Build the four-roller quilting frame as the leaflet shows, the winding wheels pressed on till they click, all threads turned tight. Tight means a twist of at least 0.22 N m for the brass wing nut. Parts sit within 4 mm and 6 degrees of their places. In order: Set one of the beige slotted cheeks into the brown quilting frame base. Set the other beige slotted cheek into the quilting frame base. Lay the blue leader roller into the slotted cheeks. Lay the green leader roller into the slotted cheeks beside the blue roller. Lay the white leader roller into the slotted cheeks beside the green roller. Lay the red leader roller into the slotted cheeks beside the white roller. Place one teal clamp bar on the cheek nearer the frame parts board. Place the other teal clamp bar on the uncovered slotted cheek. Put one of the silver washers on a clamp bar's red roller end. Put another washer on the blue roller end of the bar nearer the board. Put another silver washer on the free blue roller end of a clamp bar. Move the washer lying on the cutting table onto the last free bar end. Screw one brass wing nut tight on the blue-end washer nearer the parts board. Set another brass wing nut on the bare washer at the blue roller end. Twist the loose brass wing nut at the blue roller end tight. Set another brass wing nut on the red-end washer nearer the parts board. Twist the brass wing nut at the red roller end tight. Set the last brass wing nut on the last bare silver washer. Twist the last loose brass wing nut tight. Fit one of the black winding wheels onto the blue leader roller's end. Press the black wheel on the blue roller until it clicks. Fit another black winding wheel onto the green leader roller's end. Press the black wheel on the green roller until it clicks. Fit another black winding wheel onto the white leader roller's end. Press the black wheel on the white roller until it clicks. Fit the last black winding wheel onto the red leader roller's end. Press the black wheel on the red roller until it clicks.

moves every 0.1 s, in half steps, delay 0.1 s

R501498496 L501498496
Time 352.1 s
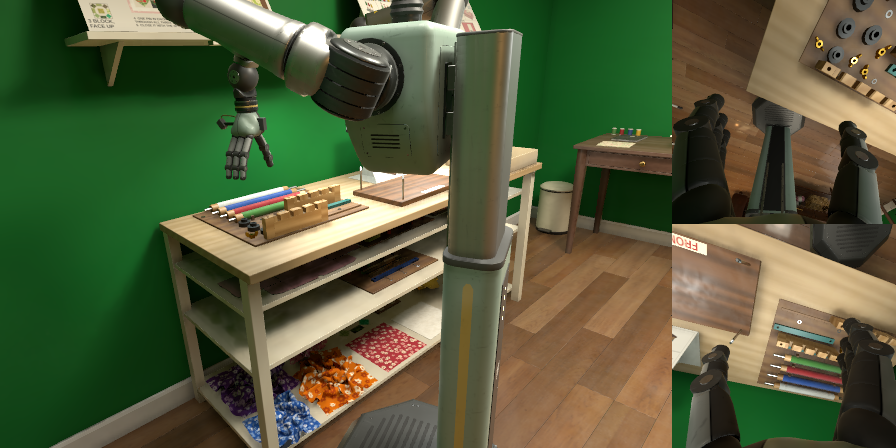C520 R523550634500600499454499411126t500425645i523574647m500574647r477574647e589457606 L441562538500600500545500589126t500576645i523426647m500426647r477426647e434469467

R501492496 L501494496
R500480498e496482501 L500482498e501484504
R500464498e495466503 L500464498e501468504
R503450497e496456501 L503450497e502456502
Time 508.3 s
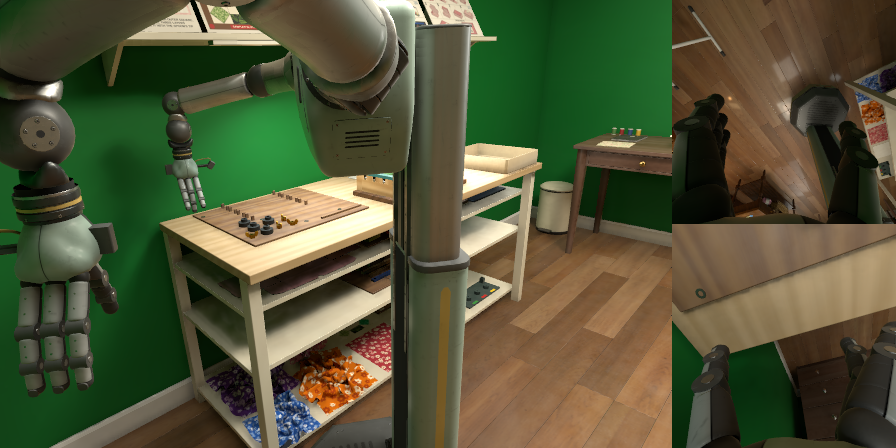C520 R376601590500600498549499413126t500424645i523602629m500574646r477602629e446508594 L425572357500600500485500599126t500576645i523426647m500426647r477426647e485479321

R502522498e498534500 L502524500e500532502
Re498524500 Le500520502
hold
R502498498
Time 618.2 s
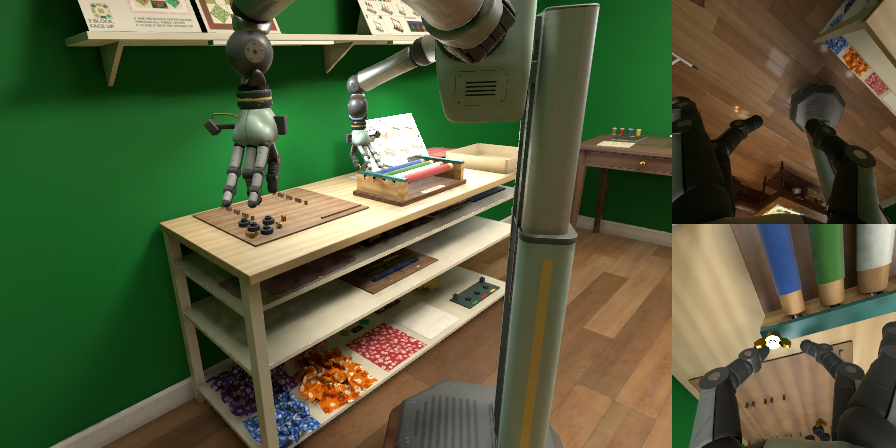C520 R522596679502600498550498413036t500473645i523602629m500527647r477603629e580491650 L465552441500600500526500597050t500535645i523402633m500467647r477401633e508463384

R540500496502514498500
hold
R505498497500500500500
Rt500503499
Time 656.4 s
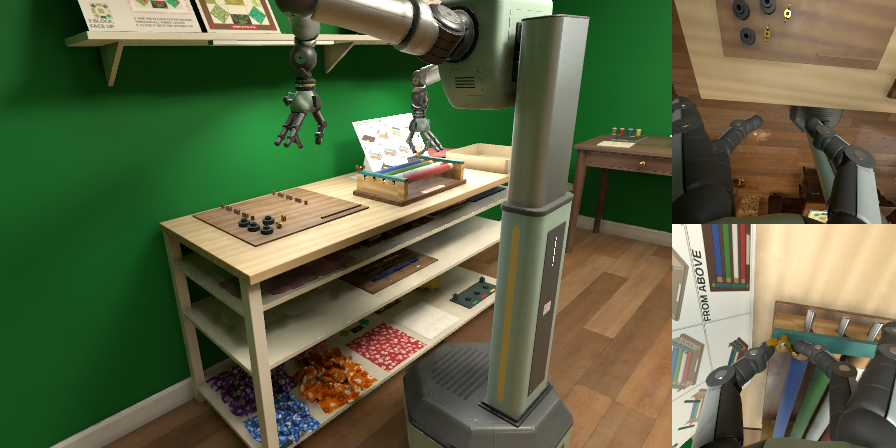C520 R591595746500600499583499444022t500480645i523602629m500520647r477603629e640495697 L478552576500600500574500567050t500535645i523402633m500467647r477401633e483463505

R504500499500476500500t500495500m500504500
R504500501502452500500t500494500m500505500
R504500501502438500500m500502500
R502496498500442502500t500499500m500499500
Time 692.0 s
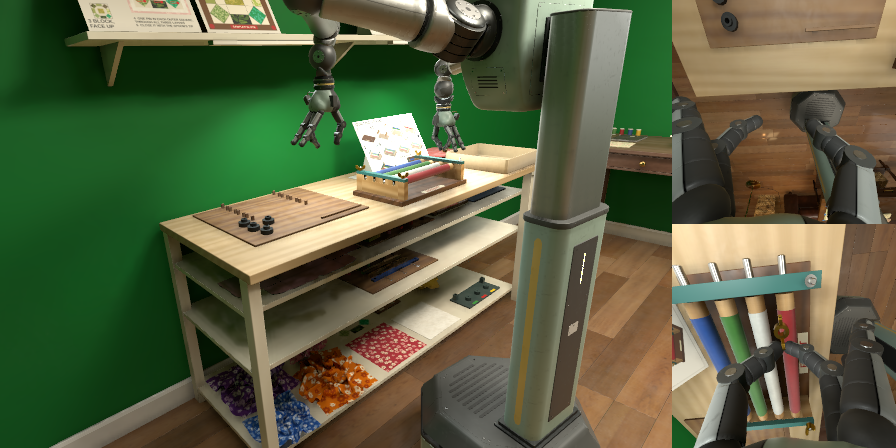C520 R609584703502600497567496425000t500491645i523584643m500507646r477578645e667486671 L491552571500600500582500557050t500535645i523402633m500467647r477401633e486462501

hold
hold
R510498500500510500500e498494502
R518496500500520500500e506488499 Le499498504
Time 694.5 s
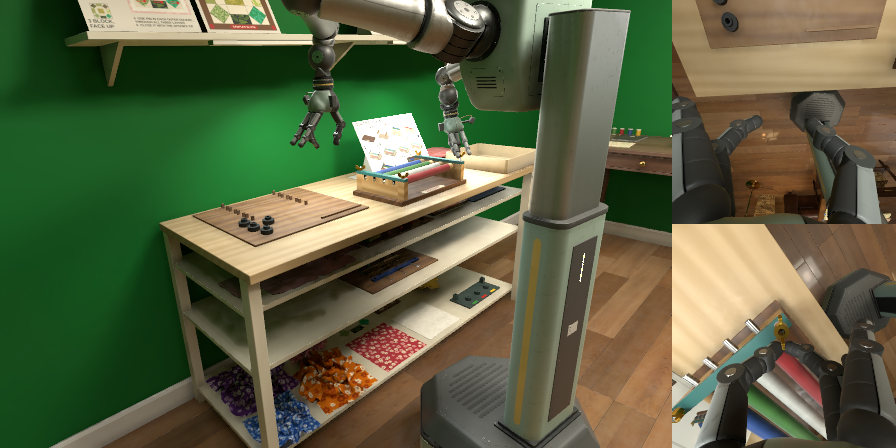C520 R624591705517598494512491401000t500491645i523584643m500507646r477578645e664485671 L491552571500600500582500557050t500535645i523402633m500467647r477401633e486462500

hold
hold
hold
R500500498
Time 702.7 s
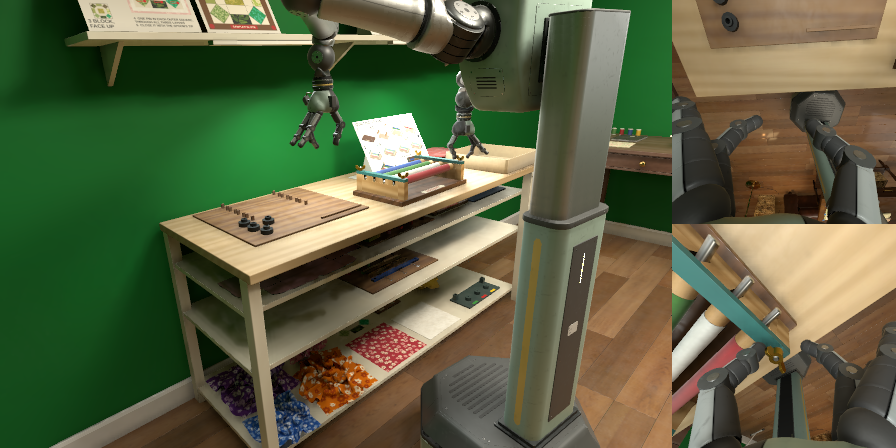C520 R632595711500600499600500510040t500469646i523602629m500527646r477601631e681484669 L491552571500600500582500557050t500535645i523402633m500467647r477401633e486462501

R554498487
R543498464t500503499
R517498450t500504499e537508490
R492498445t500505499
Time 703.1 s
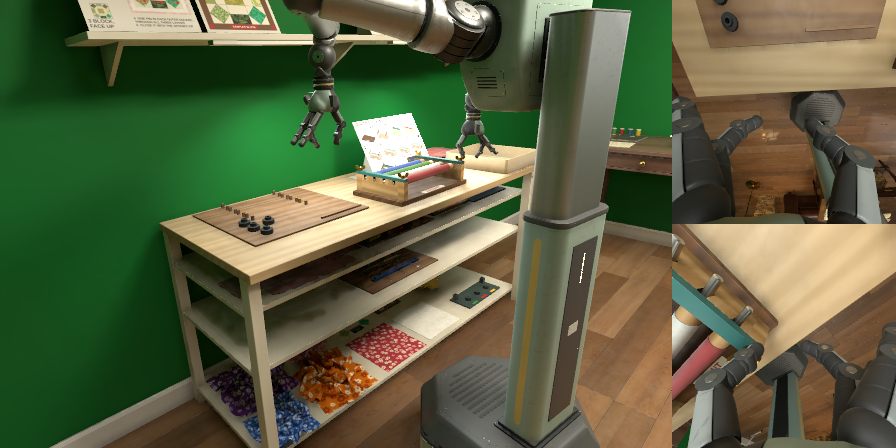C520 R642595708500600500600500509042t500468645i523602629m500527646r477601631e690484667 L491552571500600500582500557050t500535645i523402633m500467647r477401633e486462500

R464498459
R447500480t500502500
R451500510
R461500530500504500500t500500501m500499500r500502498
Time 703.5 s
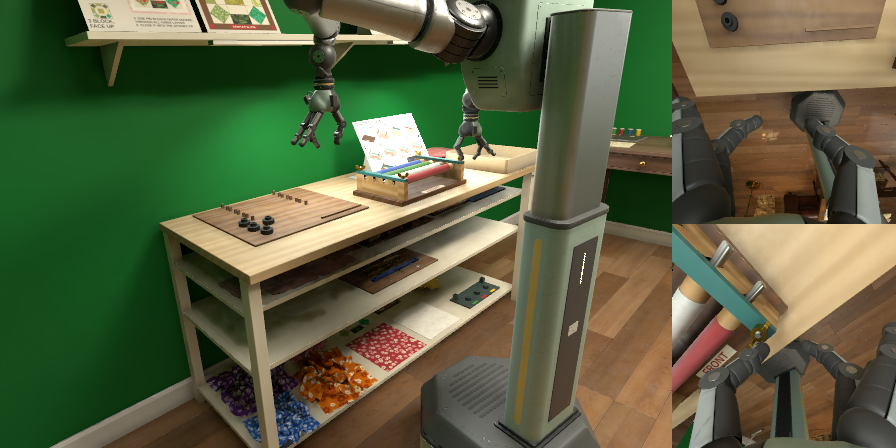C520 R635596702500600500600500510035t500475644i523602629m500527646r477601631e690485667 L492552571500600500582500557050t500535645i523402633m500467647r477401633e486462501

R476498525500526500500t500503501m500495500
R492498510500550500500t500499500m500492500
R498498502500562500500m500496500
R498498498500564500500m500495500
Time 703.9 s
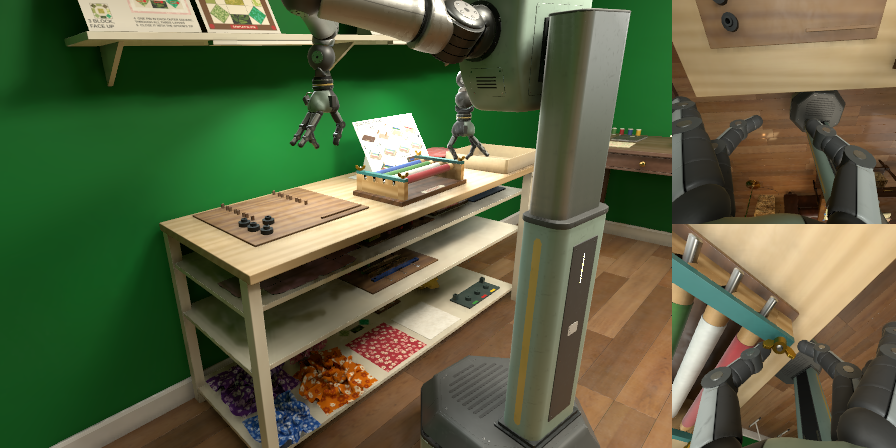C520 R630596706500600499599500485029t500475645i523602629m500522646r477600632e684487669 L491552571500600500582500557050t500535645i523402633m500467647r477401633e486462501

R498498500500566500500t500503499m500497499
R496498501500566500500t500512497i500496503m500484494r500501499
R495498503500566500500t500523492i500494505m500471486r500498502
R497498503500566500500t500529487i500494505m500462477r500495504
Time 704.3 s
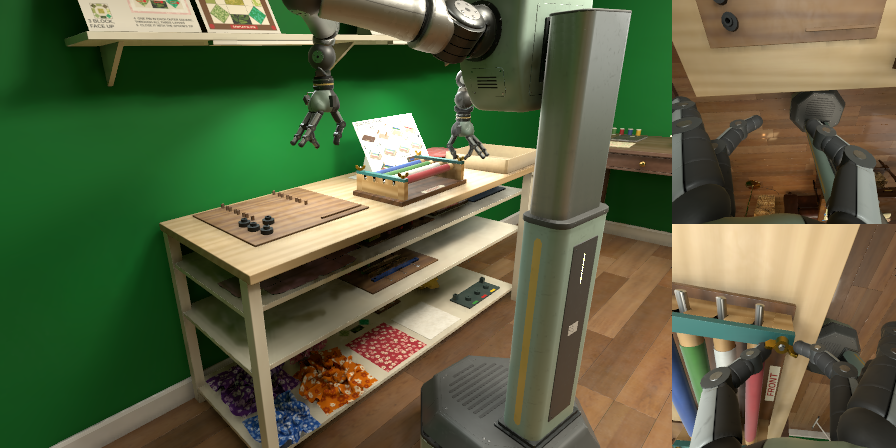C520 R629596706500600500581500441021t500478644i523601630m500516645r477599632e684490668 L491552571500600500582500557050t500535645i523402633m500467647r477401633e486462501

R500496500500566500500t500521492i500494505m500473486r500493506e493504503
R500496502500568500500t500514495i500494505m500478490r500493505
R502496502500570500500t500513495i500493505m500479491r500494504
R502496500500572500500i500493504
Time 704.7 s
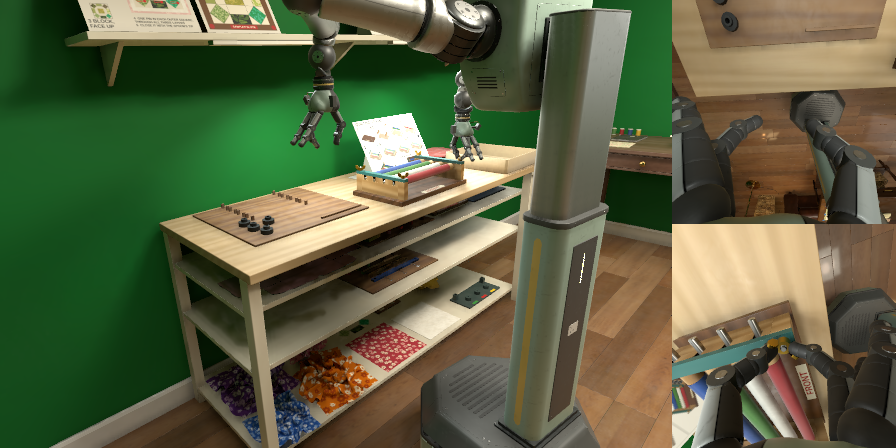C520 R629596706500600500543500410012t500484643i523594636m500513644r477591639e684491668 L491552571500600500582500557050t500535645i523402633m500467647r477401633e486462501

R502498500500572500500t500510496i500493504m500481492
R502498500500568500500t500508497i500493504m500485494r500502499
R502498500500544500500t500506498i500493504m500488495
Rt500505498i500493504m500490496
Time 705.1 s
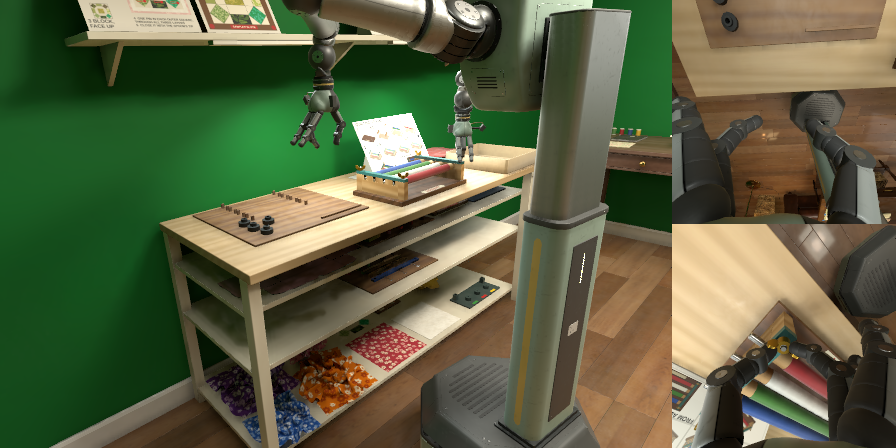C520 R629596706500600500496500400013t500483643i523586641m500514644r477586642e685494668 L491552571500600500582500557050t500535645i523402633m500467647r477401633e486462501

R502498500t500504499i500494503m500491497
Rt500505498i500495502
R502498500502498500500t500505499i500497501m500491498 L502500498500498500500
R502498500502476500500t500503499i500505497m500495499r500504497 L496504499500490500500
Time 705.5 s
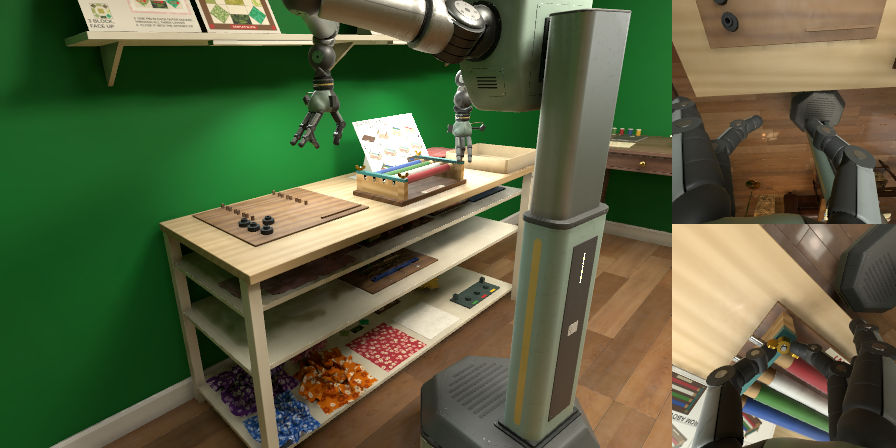C520 R629596706500600500494500400014t500482644i523578645m500514645r477588641e685494668 L491552571500600500582500557050t500535645i523402633m500467647r477401633e486462501

R502498500502452500500t500498501i500517491m500502501 L490510500500480500500
R502498500500440500500t500494501i500518489m500507501r500510492 L479522502500462500500
R502496498500438500500t500493501i500516489m500507501r500511492 L471530502500448500500
R498486498500462500500t500495501i500507494m500506501 L467534503500440502500
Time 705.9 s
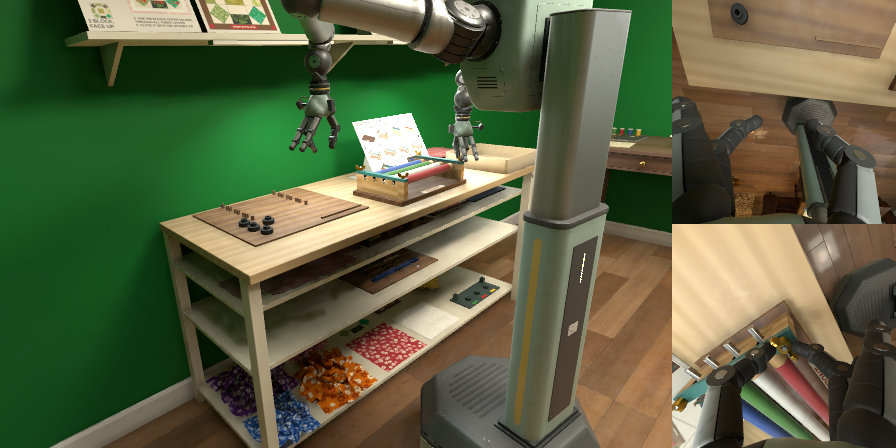C520 R629595706500600500529500404020t500481644i523594636m500518646r477591639e685493668 L488556572501600500568500573050t500535645i523402633m500467647r477401633e486464501

R498472491i500506495m500503501e500480502 L465536502500436502500e494508517
R488450479m500501500 L465538502500434500500e495506521
R477432464500504500500i500505496r500504497 L465538502502434500500
R463430447500518500500r500504496e495460503 L465538502502434502500
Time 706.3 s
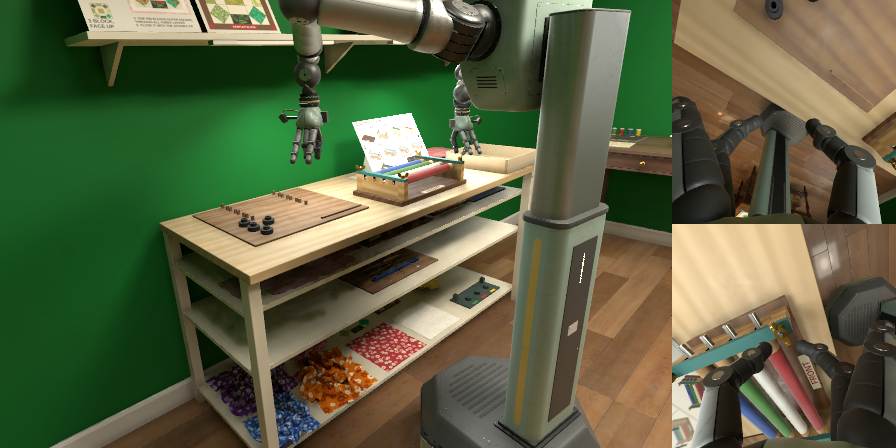C520 R627588703500600500539500408027t500477645i523597634m500522647r477598633e686489668 L480564573501600499526500597050t500535645i523402633m500467647r477401633e485466504

R453440432500536502500i500504496e483450502 L463538502500434502500e492530519
R447458425498558500500i500504496r500503497e474452505 L463538502500434502500
R447476425496572499500e462476506 L463538500500436500500
R449484425494580501500e460482506 L464536504500436500500
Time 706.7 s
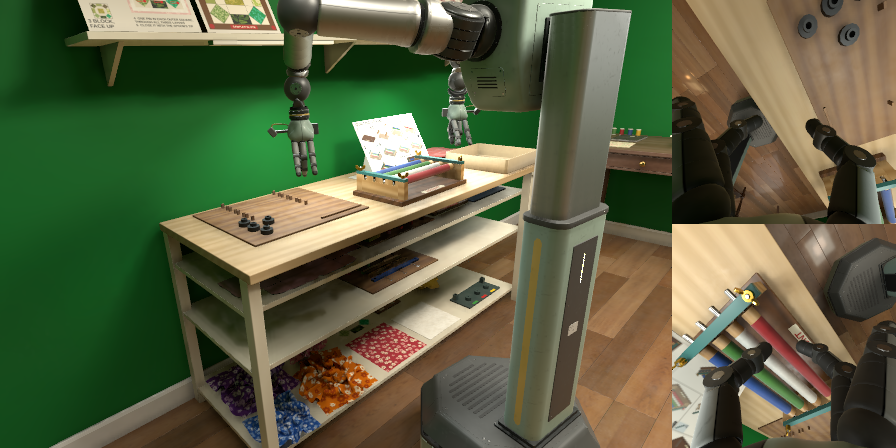C520 R617577689500600501507501400027t500477645i523599633m500522646r477602630e684479668 L471573573500600499477501597050t500535645i523402633m500467647r477401633e483472507

R451488426489582502500t500498500m500502500e466488505 L464538504500434502500
R458488438478576507500t500494500m500505500e489504502 L467538503500434502500
R469490452466568513500t500491500m500508500 L467534503502436500500e496536518
R478490462453564520500t500489500m500511500 L466532505502434500500e496534518
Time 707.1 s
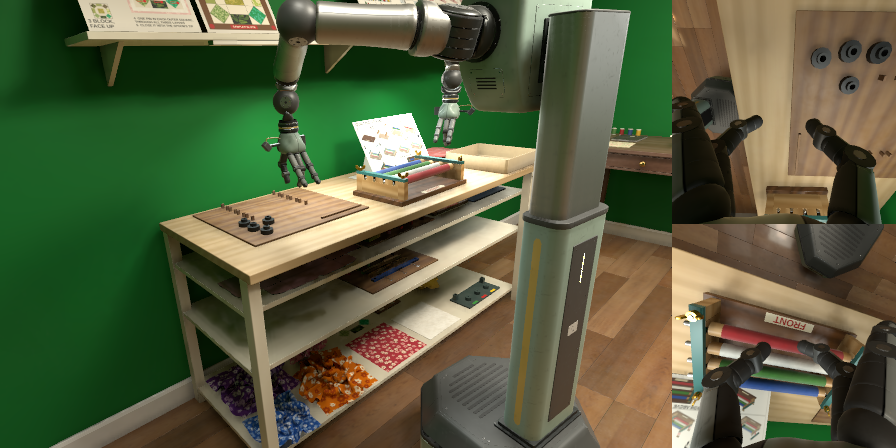C520 R606574675494599491452489413032t500474645i523599633m500524646r477602629e679477669 L463582574501600499433501574050t500535645i523402633m500467647r477401633e482476511

R482494469445560527500 L467536503500434502500
R486496472444556531500 L466536505500436502500
R488496473444556531500 L466534505500436500500
R486496470444558533500 L465536502500434500500
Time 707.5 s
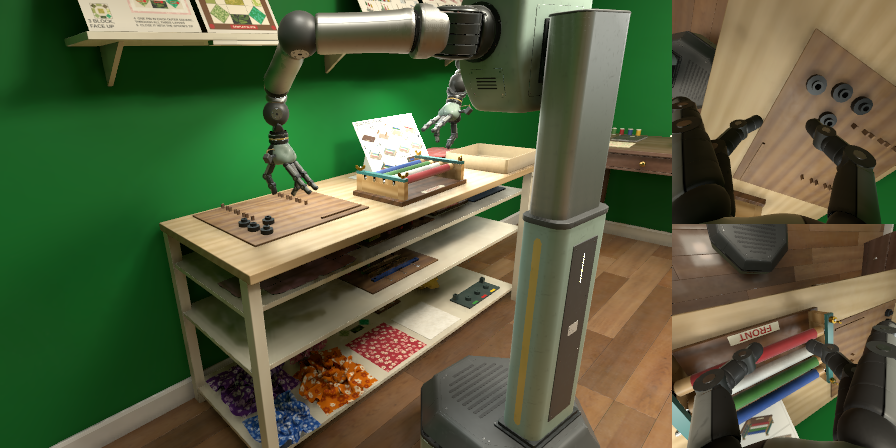C520 R601573667466586462427451453050t500466645i523599633m500534646r477602629e691486667 L455590576501600500406501534050t500535645i523402633m500467647r477401633e482483515

R485496468444558533500 L463536502500432500500
R485498468444558533500 L465536502500434500500
R485498466444558533500 L465536502500436502500
R487498466446556531500 L465536502500436502500
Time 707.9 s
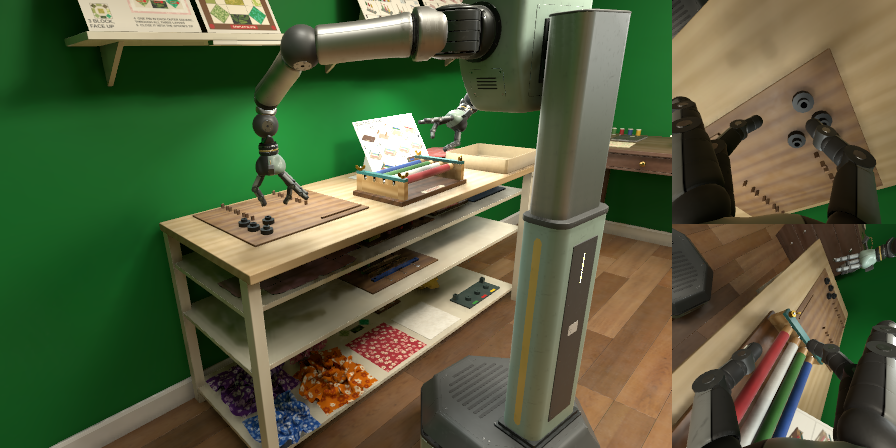C520 R595572659431556454433427512052t500465645i523599633m500534646r477602629e707497659 L447598576502600500401502484050t500535645i523402633m500467647r477401633e482489522

R488496471453552529500 L469530501502442500500
R491498477465540521500 L477522501502458500500
R496500483474528515500 L484516500500472502500
R498498491488514510500 L492512500500486502500
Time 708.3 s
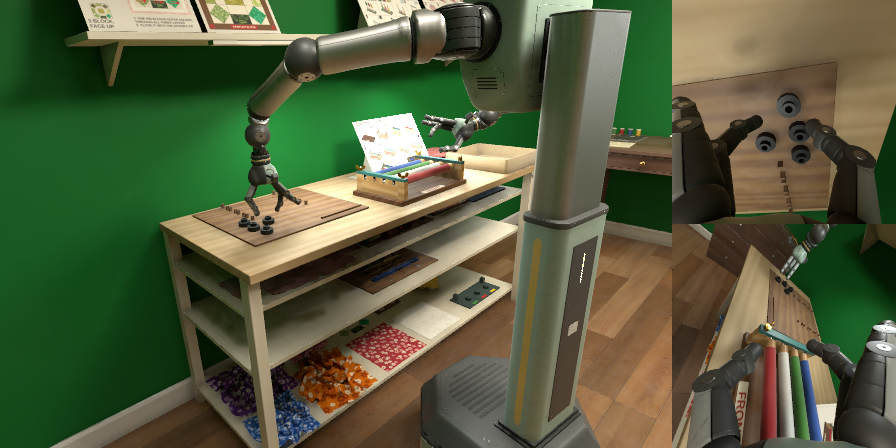C520 R592571653410530467456428554052t500465645i523599633m500534646r477602629e718504651 L440604577502600501414502448050t500535645i523402633m500467647r477401633e483496527

R500500498 L500510498
R502500500500502502500
R502500498 L502500498500500500500
hold
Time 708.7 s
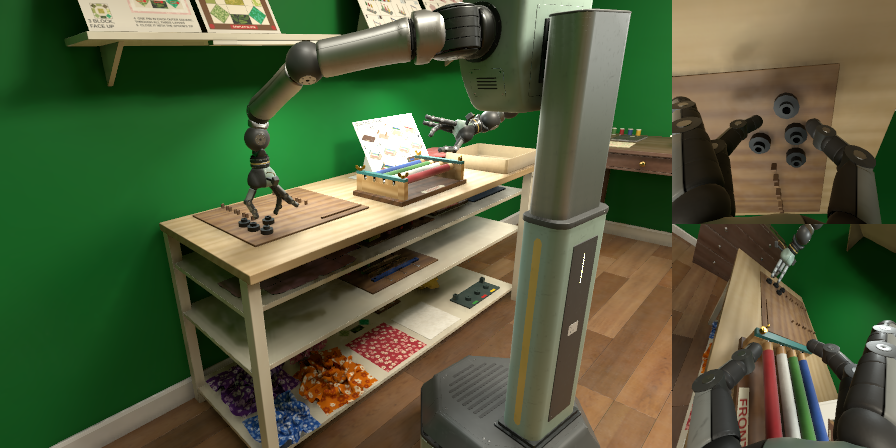C520 R592571653408526470461429559052t500465645i523599633m500534646r477602629e719506650 L440606577501600501416501445050t500535645i523402633m500467647r477401633e483498529

hold
L500506498502506500500
L498516498502510500500
L497528497500514500500
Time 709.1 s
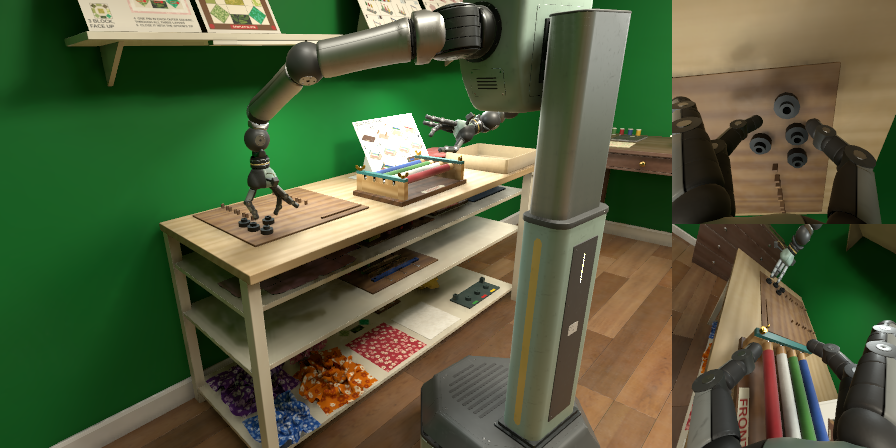C520 R592571653408526470461429559052t500465645i523599633m500534646r477602629e719506649 L439607577501600501415502447050t500535645i523402633m500467647r477401633e484498529

L496534499500514500500
L500536500502510500500
L500532498502506500500
L502524498
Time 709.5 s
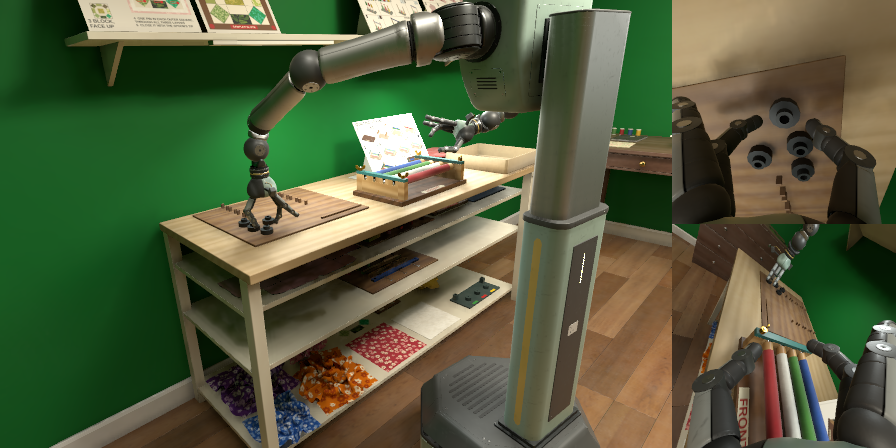C520 R592571653408526470461429559052t500465645i523599633m500534646r477602629e719506650 L439615577502600502411502455050t500535645i523402633m500467647r477401633e485502533

L502514498
hold
hold
hold
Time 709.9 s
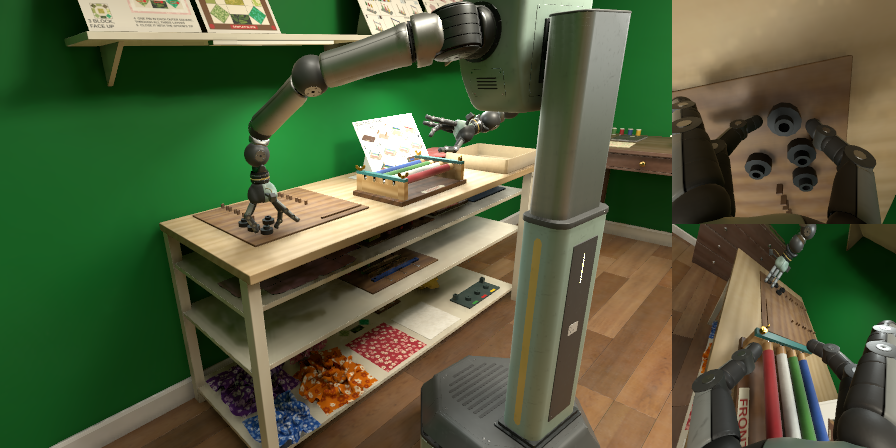C520 R592571653408526470461429559052t500465645i523599633m500534646r477602629e719506650 L439618577502600502411502455050t500535645i523402633m500467647r477401633e486505535

hold
L502500498
L502504498
L502506498
L500508498
L500508498
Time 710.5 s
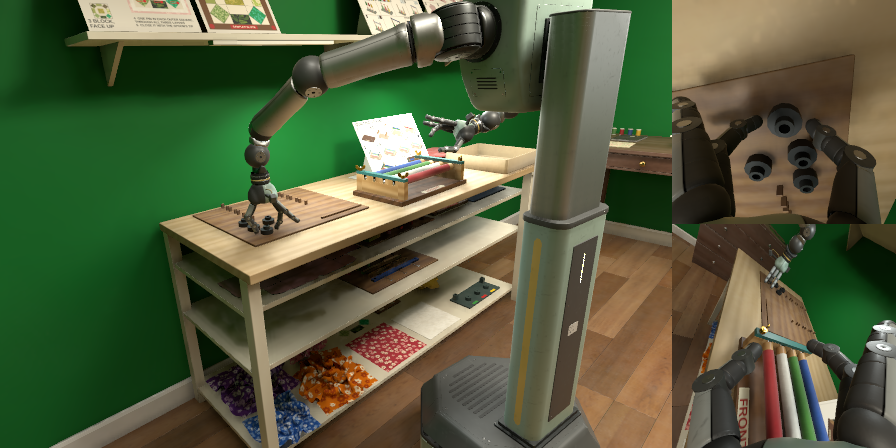C520 R592571653408526470461429559052t500465645i523599633m500534646r477602629e719506650 L439619577502600502411502455050t500535645i523402633m500467647r477401633e486506535

L503508497
L502498498
hold
hold
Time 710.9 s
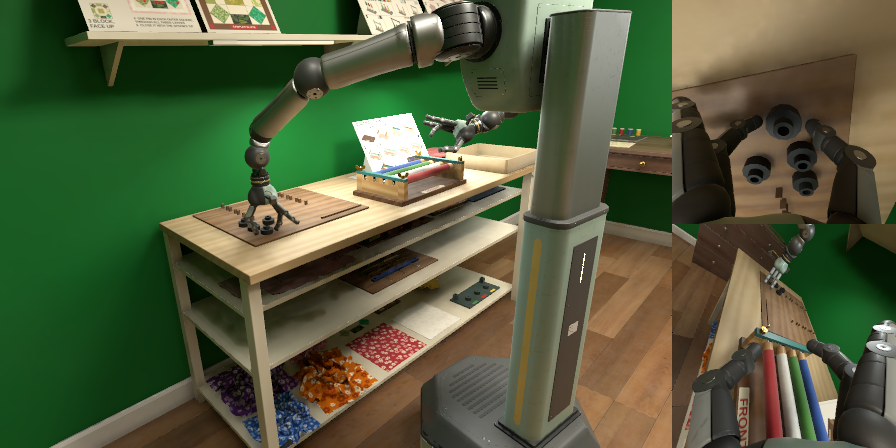C520 R592571653408526470461429559052t500465645i523599633m500534646r477602629e719506650 L438620577501600502411502455050t500535645i523402633m500467647r477401633e487507536

L503498497
hold
hold
Lt500499500m500501500
